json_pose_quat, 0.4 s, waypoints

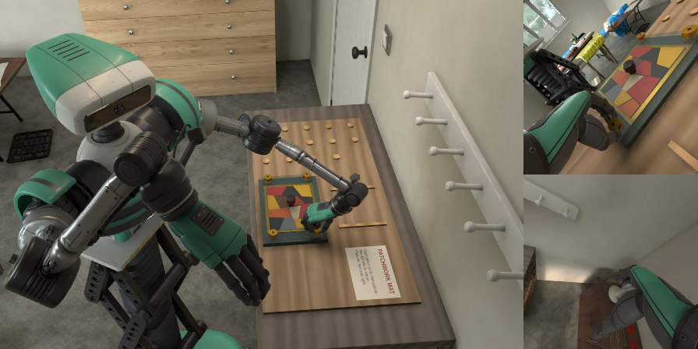R 509 -305 690, 0 0 -100, 100 0 0, 96, tips 15 -12 123, 21 106 124, 4 106 125, -13 107 122, -28 104 102. L 392 377 63, -5 -2 -100, 98 17 -5, 20, tips 17 -28 124, 24 -64 126, 6 -63 125, -10 -42 56, -22 -41 51. Base. Camera 797 -716 1319, -36 66 -66, 89 45 -4
{"right": {"position": [0.509, -0.305, 0.690], "rotation": [0.000, 0.707, 0.707, -0.002], "gripper": 0.096, "thumb": [0.015, -0.012, 0.123], "index": [0.021, 0.106, 0.124], "middle": [0.004, 0.106, 0.125], "ring": [-0.013, 0.107, 0.122], "little": [-0.028, 0.104, 0.102]}, "left": {"position": [0.392, 0.377, 0.063], "rotation": [0.013, -0.644, -0.764, 0.021], "gripper": 0.020, "thumb": [0.017, -0.028, 0.124], "index": [0.024, -0.064, 0.126], "middle": [0.006, -0.063, 0.125], "ring": [-0.010, -0.042, 0.056], "little": [-0.022, -0.041, 0.051]}, "base": [0.000, 0.000, 0.000]}

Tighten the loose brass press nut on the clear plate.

{"right": {"position": [0.507, -0.305, 0.690], "rotation": [0.000, 0.707, 0.707, 0.000]}, "left": {"position": [0.391, 0.377, 0.064], "rotation": [0.015, -0.639, -0.769, 0.018], "gripper": 0.006, "thumb": [0.016, -0.039, 0.121], "index": [0.023, -0.057, 0.124], "middle": [0.006, -0.060, 0.124], "ring": [-0.010, -0.044, 0.056], "little": [-0.021, -0.041, 0.052]}}
